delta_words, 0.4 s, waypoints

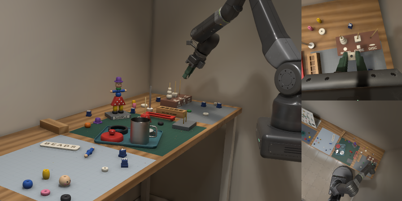R 195 293 1842, -42 86 29, 57 0 82, 19. Base. Camera 458, 1 23 97, 100 -4 0

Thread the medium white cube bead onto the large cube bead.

R left 3 near 2 tipaway 0 close 2 B500501500
